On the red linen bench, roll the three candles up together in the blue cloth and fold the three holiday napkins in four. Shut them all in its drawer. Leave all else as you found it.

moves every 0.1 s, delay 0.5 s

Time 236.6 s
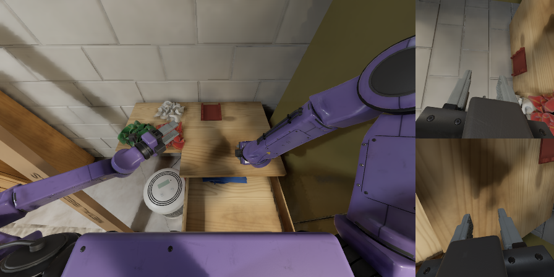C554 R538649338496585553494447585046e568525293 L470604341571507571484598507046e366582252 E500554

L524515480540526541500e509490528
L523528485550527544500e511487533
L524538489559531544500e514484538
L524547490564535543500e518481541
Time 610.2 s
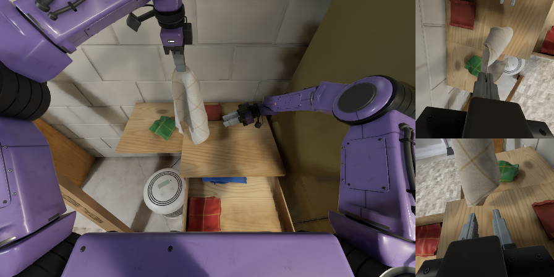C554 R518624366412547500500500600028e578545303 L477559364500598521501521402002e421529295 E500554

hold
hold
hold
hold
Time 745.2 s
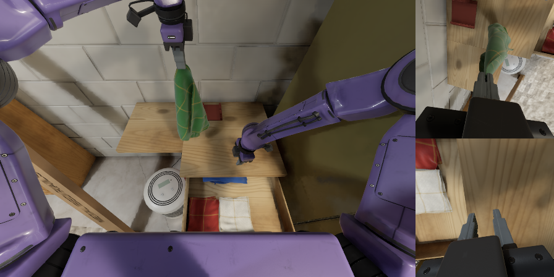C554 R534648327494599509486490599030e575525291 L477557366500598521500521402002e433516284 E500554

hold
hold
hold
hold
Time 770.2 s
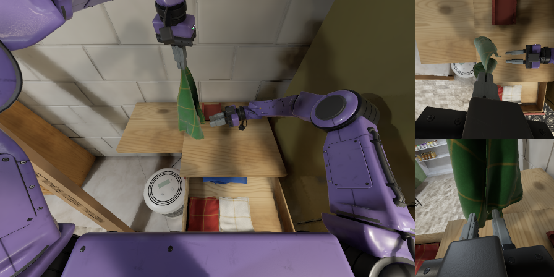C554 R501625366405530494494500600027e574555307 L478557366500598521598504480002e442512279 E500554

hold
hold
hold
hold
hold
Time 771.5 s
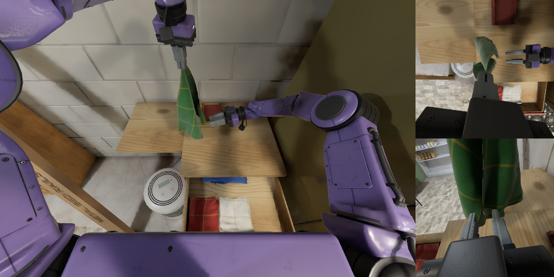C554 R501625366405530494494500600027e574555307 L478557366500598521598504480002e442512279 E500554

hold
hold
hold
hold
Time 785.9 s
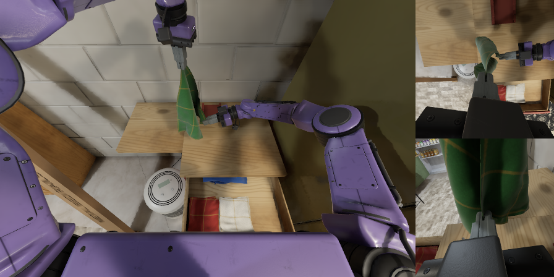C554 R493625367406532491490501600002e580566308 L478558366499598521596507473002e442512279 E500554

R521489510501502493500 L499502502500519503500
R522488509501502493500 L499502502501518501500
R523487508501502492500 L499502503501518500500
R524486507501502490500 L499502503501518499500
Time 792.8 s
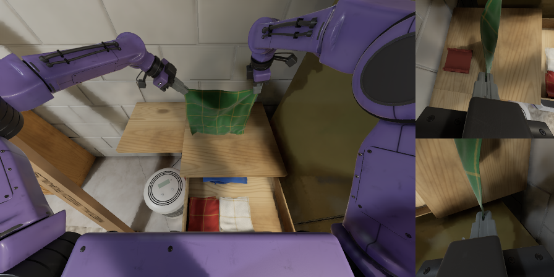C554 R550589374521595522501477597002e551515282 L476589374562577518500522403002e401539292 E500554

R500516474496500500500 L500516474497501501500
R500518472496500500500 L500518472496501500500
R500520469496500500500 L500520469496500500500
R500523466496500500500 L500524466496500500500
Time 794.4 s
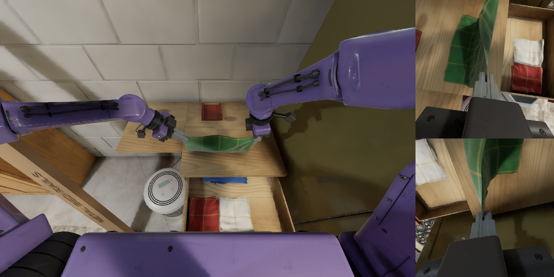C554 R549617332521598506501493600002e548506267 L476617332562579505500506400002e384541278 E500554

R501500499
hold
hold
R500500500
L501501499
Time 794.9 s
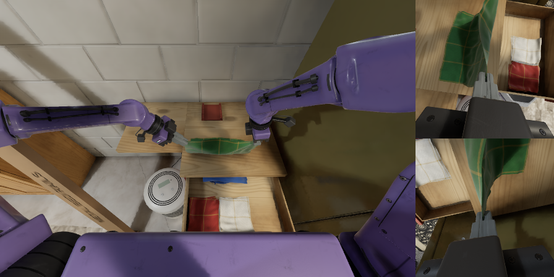C554 R549618330521598505501494600002e548506267 L476618331561579504500505400002e384542277 E500554

R500504492499500501500 L501505492499500499500
R500510483 L500511483
R500517470498500501500 L500517471498500499500
R500522462497500500500 L500521463498500500500
R501524457496500500500 L500524458497501500500
R501524457496500500500 L501525457497501500500
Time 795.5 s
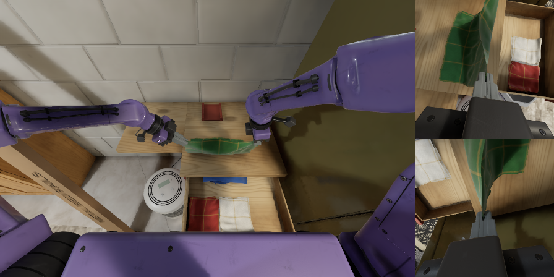C554 R549618330521598505501494600002e548506267 L476618331561579504500505400002e384542277 E500554

R501521464e499499499 L501522464497501500500
R501517472498500500500e500500501 L501517473498500500500
R500511486 L500511487
R500507499 L500506499499500500500
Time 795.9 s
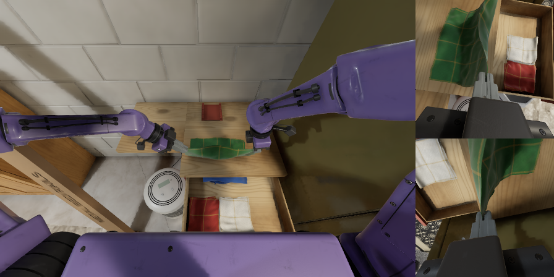C554 R549624321520598503501497600002e547506265 L476624321562579503500503400002e382542275 E500554

R500503512 L500503512
R501502522 L500501522
R501501527 L501501528
R501501530 L501501529
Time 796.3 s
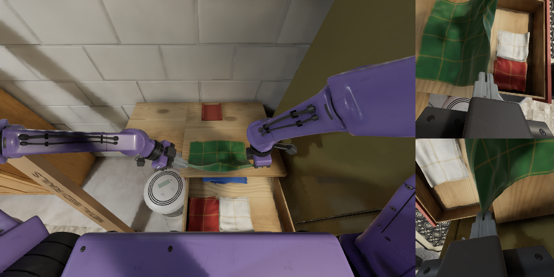C554 R549631309520598500501500600002e547506265 L476631310562578500499501400002e381543274 E500554

R501500527 L501501526
R500500522 L500500522
R500500514500500500500 L500499514
L500499507
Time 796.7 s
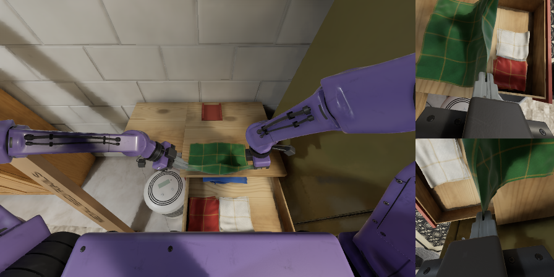C554 R549632312520598500501500600002e547507268 L476632312562579499499500400002e382544276 E500554

hold
hold
hold
hold
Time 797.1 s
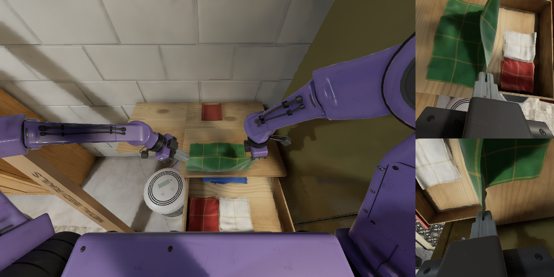C554 R549632321520598499501500600002e548510273 L476633321562579499499500400002e383546280 E500554

hold
hold
hold
hold
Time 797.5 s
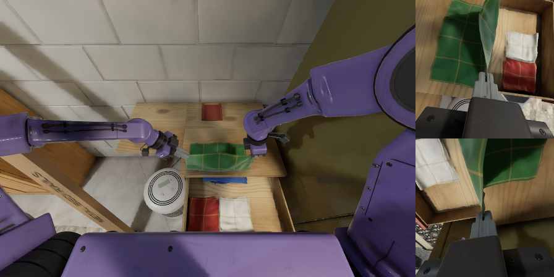C554 R549632323520598500501500600002e548510275 L476633323562579500499500400002e384547281 E500554

R500504505499500500500 L500504506499498502500
R500508512497500501500 L500508512498495503500
R501513519495499501500 L501513519496492505500
R501517525495499501500 L501516524495491506500
R501519528494498501500 L501518527495489507500
R501520528494498501500 L501519528495489508500
R501520527494498502500 L500519527494488508500
R501520525494498502500 L500519525494488508500
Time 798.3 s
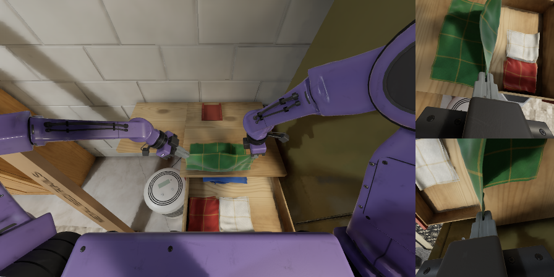C554 R549633324520598498501501600002e548511277 L476634325561579500501499400002e385546283 E500554

R501519523495498502500 L500518523493488508500
R500518520495499502500 L501517521493489508500
R500518518495499502500 L501517519492489508500
R500518517495498503500 L501517518492489508500
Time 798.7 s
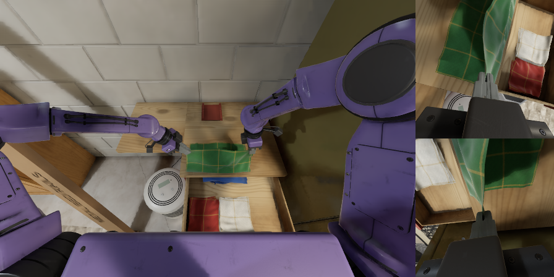C554 R549640334519598491498510600002e551521289 L476640334553585502515493401002e396544291 E500554

R501517517495498503500 L500517517492489508500
R501517516496498504500 L500517516491489508500
R501517515496498504500 L500517515491489508500
R500517514496498504500 L501517514490489508500
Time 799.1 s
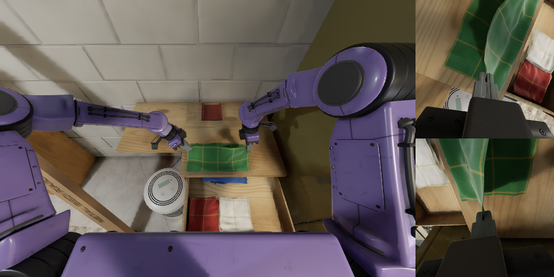C554 R550646341517597485496516599002e554528296 L476646341546589501527488405002e403544296 E500554

R500517513495499503500 L501516513490490507500
R500517512495499503500 L501517512490490506500
R500517511495499504500 L500517512490491506500
R500517511496499504500 L500518511490491506500
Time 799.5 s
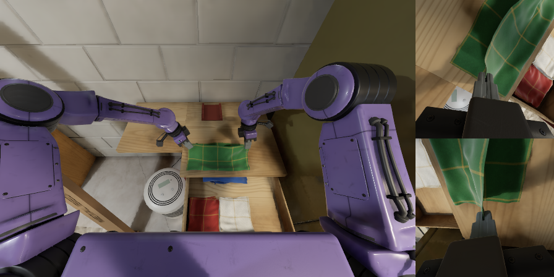C554 R550652347514597479493522597002e557539303 L476652348537593497542481411002e415547303 E500554

R500518510496499504500 L500518510490492505500
R501518510496499504500 L500518509490492505500
R500516508496499503500 L500516507491493504500
R500513507496499503500 L500512506492494503500
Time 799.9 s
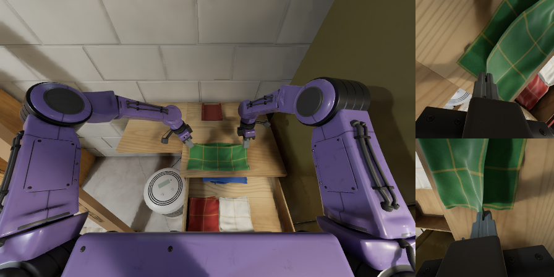C554 R550657351511596474491527596002e559547306 L476657352530595491553475419002e421551306 E500554

L501507503
R500503501499500501500 L500503501
hold
hold
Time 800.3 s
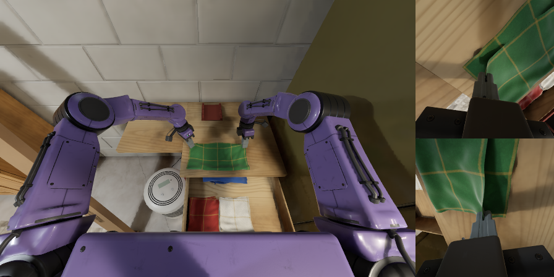C554 R550663355507595469489531594002e560557309 L476663355526595482562469428002e428559309 E500554

R500500500 L500500500
L500500500499500500500
hold
hold
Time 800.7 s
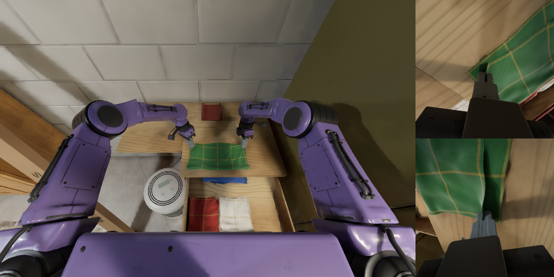C554 R550667356504594466487534593002e561563310 L477667357524594476566466433002e432565310 E500554

hold
R501499501 L500499501
R501499502 L500499503
R502500503 L500499505
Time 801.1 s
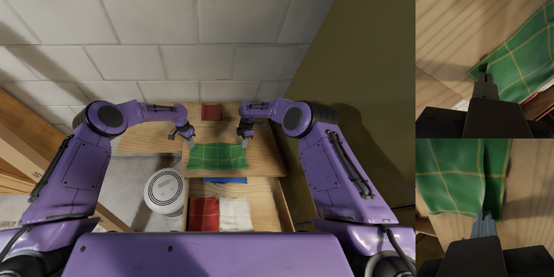C554 R550667357504594466487534593002e561563310 L476667357524594476566466433002e432565310 E500554

R502500504 L500500506
R502500504 L499500506500500501500
R501499504 L499500504
hold
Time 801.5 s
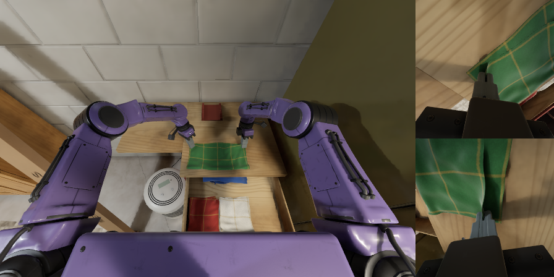C554 R550667357504594466487534593002e561563310 L476667357524594476566466434002e432565310 E500554

L500499501
hold
hold
hold
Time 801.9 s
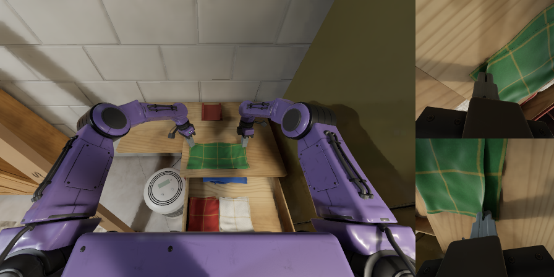C554 R550667358504594466487534593002e561565310 L476667359524594476566466434002e433567310 E500554

hold
R501500500 L499500500
R502501501500500499510 L498501501500501499510
R503501502500500499507 L497501502500501499507
R502500502500500500507
R501499502 L498500503500500500507
R500499503500500500503 L497499503500500500510
R500499506 L494499505
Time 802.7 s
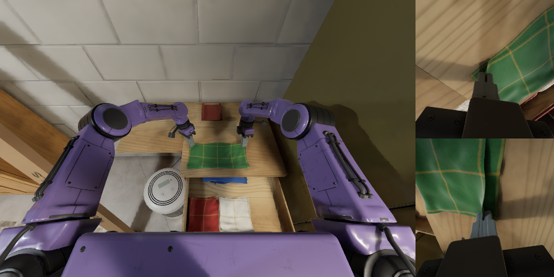C554 R550666359504594466487534593002e561565310 L476666359524594476566466433002e433567310 E500554

R499499509500500500503 L492499507
R499498511 L490498510
R498496512500499500503 L490497511501499500506
R498491510502498500500 L492491510502498501500
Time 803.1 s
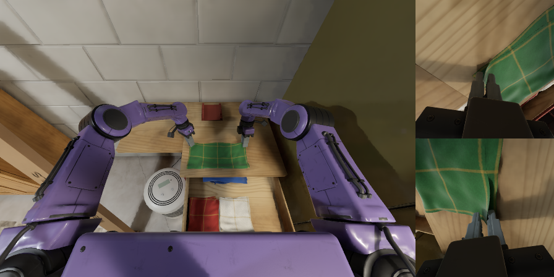C554 R551667359505594466488534593014e561566310 L475667360524594475566465433015e433568310 E500554

R497486507504496501503 L494486507503497503500
R497481505505495501500 L497480504504496504500
R497481503505494501500 L498480502504496504500
R498486501504496500500 L499485501503497503500
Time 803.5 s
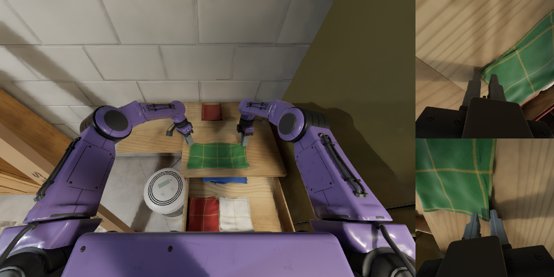C554 R551666362505594466488534593020e560569311 L473666362524594475566465433018e433569311 E500554

L500493501501499502503
hold
L500500500
hold
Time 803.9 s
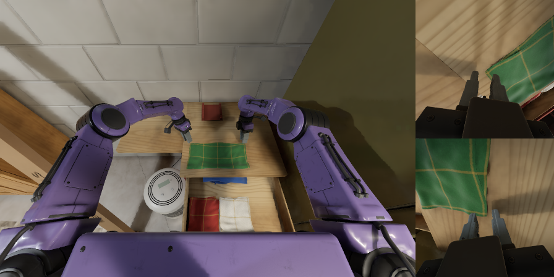C554 R550661365506595470483530594026e560565310 L471662365522595480569470434024e432564310 E500554

hold
hold
L500500500
hold
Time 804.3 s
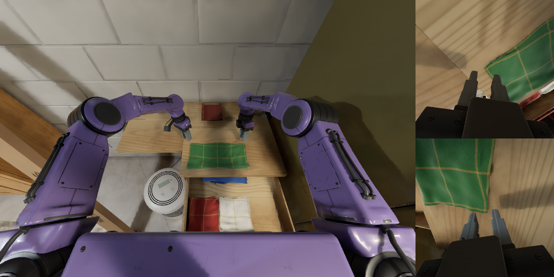C554 R549659365506596473481528594026e560562310 L470659366521596482571472435027e432562310 E500554

hold
hold
hold
R495495500502496503504 L504495494501496502504
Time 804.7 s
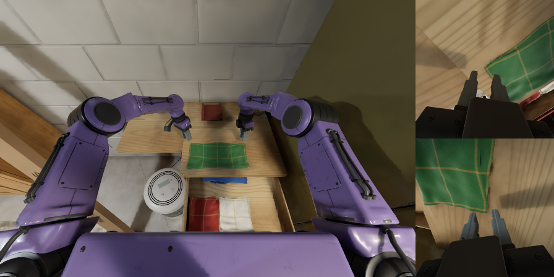C554 R549659365506596473481528594026e560562310 L470659366520596481571472435027e432562310 E500554

R490490500504491505509 L508490487502492503509e497476495
R484485499506486507500 L513484480504488505500e501462492
R481483498508483508505 L515481475505486506505e506457489
R479483497508482508500 L517482473505485507500e514456487
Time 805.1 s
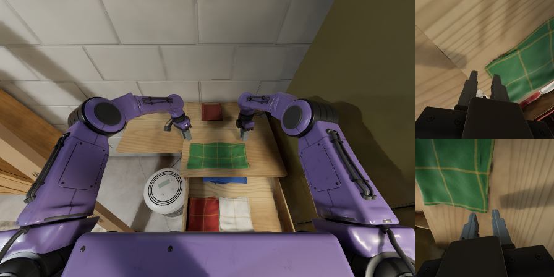C554 R549659365506596473481528594026e560562310 L470659366520596481571472435027e432562310 E500554

R478487498508481507500 L517486473505485507500e519461486
R478492498507480506500 L517492476504486507500
R479497498506480504505 L516497479504487506504
R480499498505479503500 L516499481504488505500
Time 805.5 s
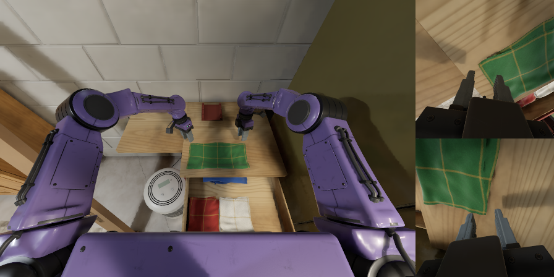C554 R546656365504597478469522593040e560557309 L473656361518597486577477441041e431555308 E500554

R480500498505479502500 L516500482504489505503
R480501498506478502500 L517500482505490505500
R480502497506478502504 L517500483505490504500
R480502497506478501500 L517500483504490504500
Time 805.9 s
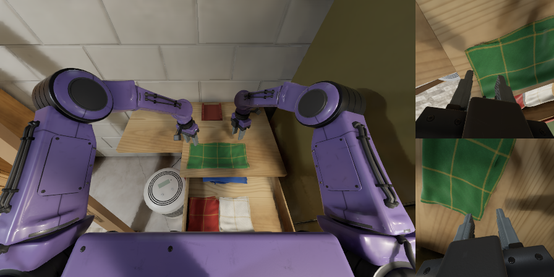C554 R538652365500599487448511585045e561549307 L479651353512599494588487454045e437542304 E500554

R481501497505479501503 L518500484503491503504
R482501497504480501500 L518500485503492503500e523494489
R483502497503481501500 L519500486503492502500e516496492
R483503496502482500500 L520501486502493501500e512499495
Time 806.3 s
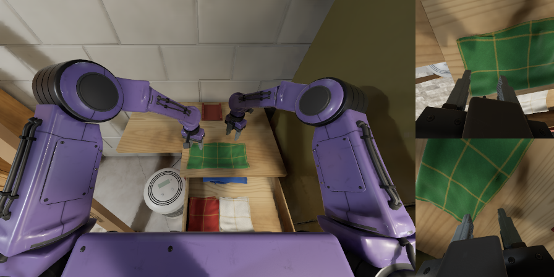C554 R532652364500600493428505569049e560547306 L485651347506600501594495466048e447535300 E500554

R485504495502484500500 L521502486501494500500e509501497
R489502496501489500500 L516502490e498503503
L509501495500498500500e485506510
Le474508514
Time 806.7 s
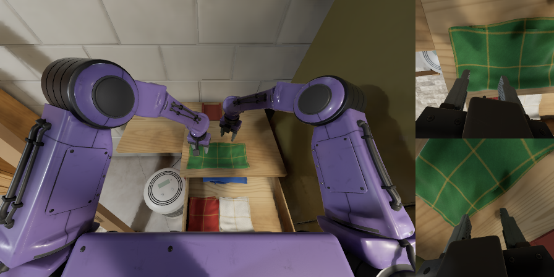C554 R525652363500600499413500550052e558546306 L491651342502600506597499476052e457532295 E500554

Le469511516
Le468513516
R499501499500499500503 L503501499500499499503e473514514
R494503497500494500500 L511503494501497499500e489512509
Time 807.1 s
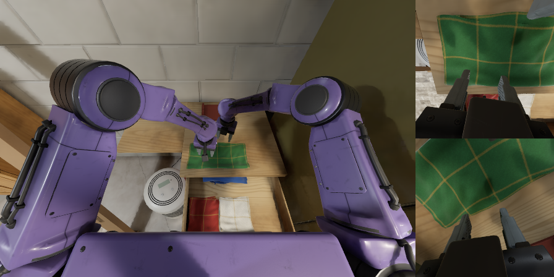C554 R521653362500600501406499534052e557546306 L497652337501600507598500482052e460532294 E500554

R489505495501489500500 L519506489501496500500e505510505
R486507494501486500500 L525509486501495500500e518508501
R487508493501486500504 L526511486501495500500
R488509494501487500500 L525513487501495500500
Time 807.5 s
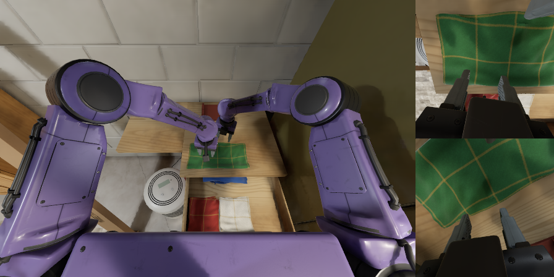C554 R520653361500600501406499533052e557546306 L497652337501600507598500483053e451535299 E500554

R489509495501488500500 L522513489500495500504
R491510496500490500500 L517512492500495500500e516510500
R493510497500492500500 L512512495500496499500e509511502
R495510498500494500500 L508511497500496499500e504512504
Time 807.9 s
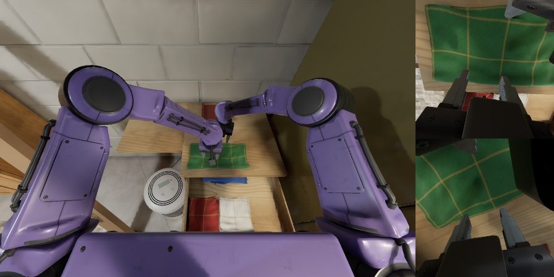C554 R517655360500600501402499522056e556547306 L503654334501600508599500488055e450539302 E500554

R496510499500495500500 L504511499500496500500e501511504
R498511499500496500500 L503511499500497500500e500512505
R499511500500497500500 L502511500501497500500e499511505
R499509500500497500500 L501510500e498510505
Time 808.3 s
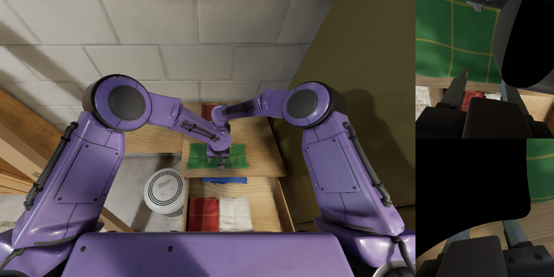C554 R513659358500600502400499509056e554549307 L510658331500600508600500493059e458542301 E500554

R499507500 L501507500500498500500e498509504
L500504500
R500502500 L500501500500499500500
hold
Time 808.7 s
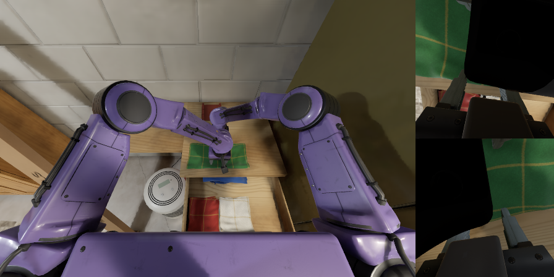C554 R512662358500600502400500502056e553553308 L512663330500600509600500498059e459547303 E500554

hold
R501503500500501500500 L500503500500501500500
R501506500 L499507500500502500500
R501509500500502500500 L499509499
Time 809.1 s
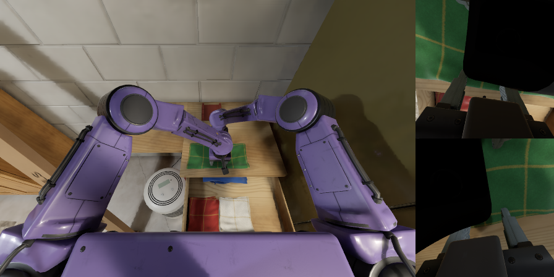C554 R512664358500600501400500500056e552554308 L512664330500600509600500500059e458549303 E500554

R501509500500502500500 L499509499500502500500
R501507500 L499506499
hold
L500501500
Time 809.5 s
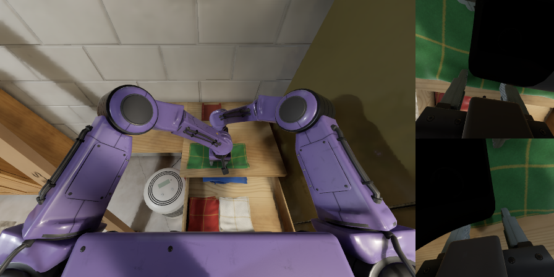C554 R512665358500600501400500501056e552555308 L512665330500600509600500499059e458549304 E500554

hold
hold
hold
hold
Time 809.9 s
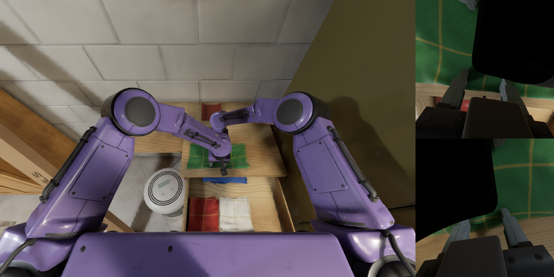C554 R512668358500600501400500503056e552557309 L511668330500600509600500497059e459551304 E500554

R500502500 L500501500
R500503500 L500502500
R500504499 L500503500
R500505500 L500503500
R500505500 L500503500
R500506499 L500503500
R500505500 L500503500
